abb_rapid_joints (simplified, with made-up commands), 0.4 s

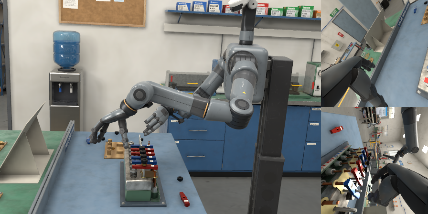R joints 31 18 -72 103 -8 -36 -5, 468 200 215, 72 22 -66, -10 97 21, 14, tips 16 26 124, 25 67 125, 6 44 75, -13 40 67. L joints -1 61 11 99 62 -65 -16, 542 540 268, 5 16 -99, -96 27 -1, 96, tips 17 13 122, 29 -106 123, 6 -107 125, -18 -107 121. Torso joints 842. Base. Camera 222 1826 719, 11 -97 -23, -99 -13 5
T_ROB_R: MoveAbsJ [31.1,18.2,-71.9,103.4,-7.8,-36.2,-4.9], v10, fine, tool0;
T_ROB_R: g_MoveTo 13.5;
T_ROB_R: Set_thumb [16.4,25.5,123.7];
T_ROB_R: Set_index [25.4,67.5,125.4];
T_ROB_R: Set_middle [5.6,43.6,74.8];
T_ROB_R: Set_ring [-13.1,40.3,66.5];
T_ROB_L: MoveAbsJ [-0.7,61.0,10.8,98.8,62.4,-64.5,-16.2], v10, fine, tool0;
T_ROB_L: g_MoveTo 96.0;
T_ROB_L: Set_thumb [16.9,12.6,122.0];
T_ROB_L: Set_index [29.1,-106.0,123.5];
T_ROB_L: Set_middle [5.6,-106.9,124.6];
T_ROB_L: Set_ring [-18.0,-107.0,121.0];
Set_torso [841.7];
Set_base [0.0,0.0,0.0];

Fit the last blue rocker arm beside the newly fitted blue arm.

T_ROB_R: MoveAbsJ [27.3,16.6,-72.1,97.3,-12.7,-30.5,-4.0], v80, fine, tool0;
T_ROB_R: g_MoveTo 13.6;
T_ROB_R: Set_thumb [16.3,25.6,123.7];
T_ROB_R: Set_index [25.0,68.1,125.4];
T_ROB_R: Set_middle [5.6,43.7,74.1];
T_ROB_R: Set_ring [-13.2,40.5,65.8];
T_ROB_L: MoveAbsJ [-1.3,58.4,7.8,96.5,60.1,-60.4,-17.7], v30, fine, tool0;
Set_torso [880.8];
